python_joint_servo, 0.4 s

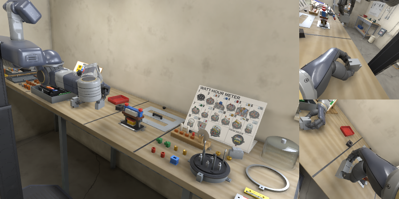R joints 86 91 -86 132 76 -60 31, 378 -229 162, -1 -1 -100, 94 34 -1, 39, tips 16 17 124, 23 71 125, 6 70 125, -11 43 56, -22 42 51. L joints 18 71 -102 37 141 -102 -56, 419 88 40, -82 2 -57, 3 100 0, 19, tips 15 -29 124, 23 -63 126, 6 -63 125, -10 -43 56, -22 -41 51. Torso joints 584. Base. Camera -463 -1237 658, 75 56 -34, 62 -78 9
right.servo_j([1.498, 1.595, -1.497, 2.304, 1.325, -1.044, 0.534])
right.gripper.move(0.039)
right.move_thumb(0.016, 0.017, 0.124)
right.move_index(0.023, 0.071, 0.125)
right.move_middle(0.006, 0.070, 0.125)
right.move_ring(-0.011, 0.043, 0.056)
right.move_little(-0.022, 0.042, 0.051)
left.servo_j([0.312, 1.236, -1.772, 0.637, 2.457, -1.784, -0.980])
left.gripper.move(0.019)
left.move_thumb(0.015, -0.029, 0.124)
left.move_index(0.023, -0.063, 0.126)
left.move_middle(0.006, -0.063, 0.125)
left.move_ring(-0.010, -0.043, 0.056)
left.move_little(-0.022, -0.041, 0.051)
torso.move(0.584)
base.move(0.000, 0.000, 0.000)

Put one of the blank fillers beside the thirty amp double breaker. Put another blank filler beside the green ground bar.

right.gripper.move(0.024)
right.move_thumb(0.017, 0.039, 0.119)
right.move_index(0.022, 0.060, 0.123)
right.move_middle(0.006, 0.060, 0.121)
right.move_little(-0.021, 0.041, 0.052)
left.servo_j([0.315, 1.236, -1.770, 0.643, 2.457, -1.780, -0.975])
left.gripper.move(0.026)
left.move_thumb(0.015, -0.025, 0.124)
left.move_index(0.023, -0.067, 0.126)
left.move_middle(0.006, -0.067, 0.125)
left.move_ring(-0.011, -0.042, 0.056)
left.move_little(-0.021, -0.041, 0.051)
